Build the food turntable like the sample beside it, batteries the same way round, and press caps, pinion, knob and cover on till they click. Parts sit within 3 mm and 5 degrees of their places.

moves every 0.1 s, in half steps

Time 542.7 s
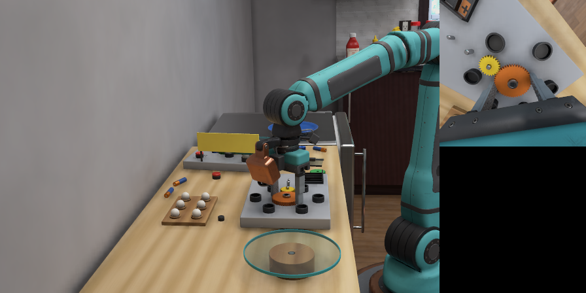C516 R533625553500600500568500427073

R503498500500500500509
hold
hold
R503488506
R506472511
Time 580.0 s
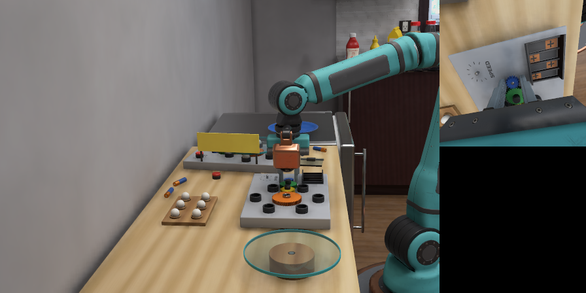C516 R538625584500600500599500483029

R502490500
R500482502
R493470507
R482464515
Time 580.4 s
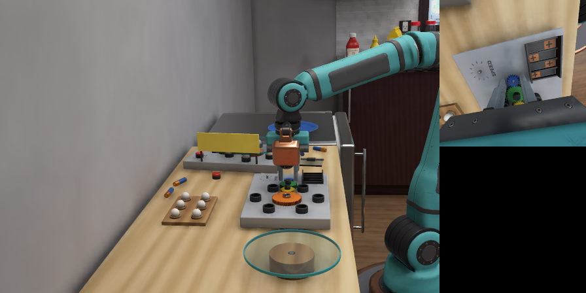C516 R538623585500600500599500483029

R461468531
R437478547
R410490568
R391500584
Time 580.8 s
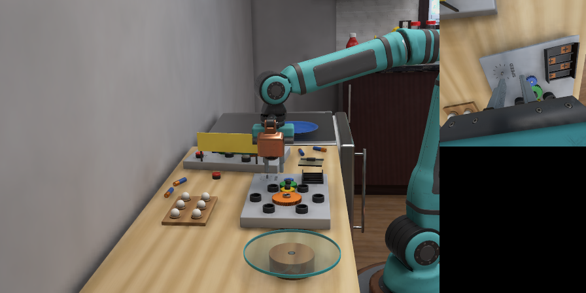C516 R527619593500600499599500483029

R376504594
R371508599502500500505
R369510602
R373512599502500502507
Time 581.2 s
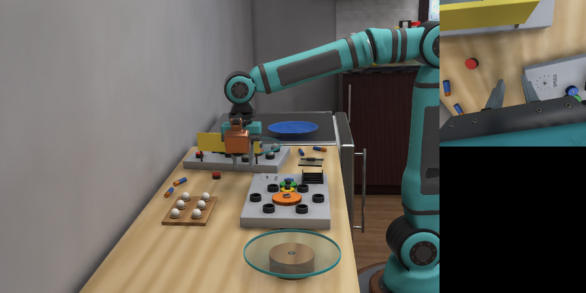C516 R506621609501600499599499483037

R385512589
R405512573
R432508554
R455504536
